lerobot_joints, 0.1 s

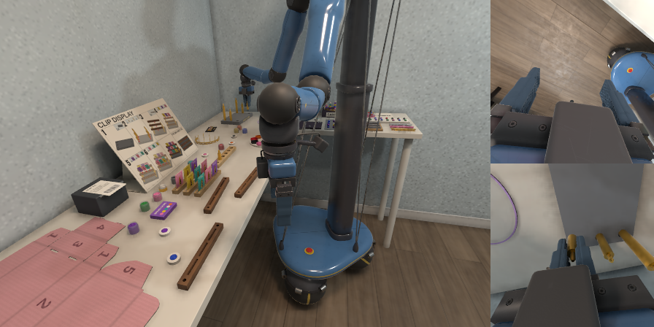R joints 57 20 79 0 -98 -122, 339 -613 92, 0 1 -100, 90 -43 0, 15. L joints 64 27 77 0 -104 -64, 307 677 146, 0 0 -100, 0 -100 0, 94. Torso joints 773. Base. Camera 373 1142 473, 1 -90 -43, -100 3 -7
{"right_j1.pos": 57.1, "right_j2.pos": 19.5, "right_j3.pos": 78.6, "right_j4.pos": 0.3, "right_j5.pos": -98.3, "right_j6.pos": -121.8, "right_grip.pos": 16, "left_j1.pos": 63.8, "left_j2.pos": 26.9, "left_j3.pos": 76.9, "left_j4.pos": 0.0, "left_j5.pos": -103.8, "left_j6.pos": -63.8, "left_grip.pos": 100, "t1.pos": 772.9, "forward.pos": 0.0, "left.pos": 0.0, "turn_left.pos": 0.0}

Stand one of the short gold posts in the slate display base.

{"right_j1.pos": 58.8, "right_j2.pos": 22.3, "right_j3.pos": 70.4, "right_j4.pos": 0.1, "right_j5.pos": -92.5, "right_j6.pos": -123.6, "right_grip.pos": 7, "left_j1.pos": 63.8, "left_j2.pos": 26.9, "left_j3.pos": 76.7, "left_j4.pos": 0.0, "left_j5.pos": -103.7, "left_j6.pos": -63.8, "left_grip.pos": 100, "t1.pos": 772.9, "forward.pos": 0.0, "left.pos": 0.1, "turn_left.pos": 0.0}
